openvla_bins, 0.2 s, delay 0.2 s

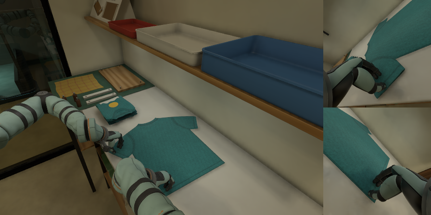R 0 281 635, 5 80 60, 86 -34 38, 20, tips 13 23 105, 18 56 106, 4 56 106. L -191 177 790, 1 82 57, -50 50 -71, 20, tips 12 -23 105, 18 -56 105, 4 -56 105. Base. Camera 609, -1 -82 -57

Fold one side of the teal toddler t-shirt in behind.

129 128 128 128 128 128 37 129 134 127 128 124 127 128 126 128 128 128 129 128 128 128 38 129 122 126 128 131 127 128 129 127 128 128 128
